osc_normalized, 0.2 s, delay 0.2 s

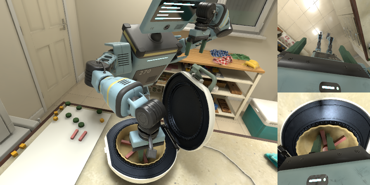R 631 -400 64, 1 0 -100, -25 -97 -1, 19. L 352 100 311, 0 0 -100, 0 -100 0, 110. Base. Camera 896 -635 571, -69 48 -55, 53 84 7

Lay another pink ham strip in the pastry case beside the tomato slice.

[-0.068, -0.049, 0.158, 0.000, 0.001, -0.014, 0.65, 0.000, 0.000, 0.000, 0.000, 0.000, 0.000, -1.00, 0.000, 0.000, 0.000]
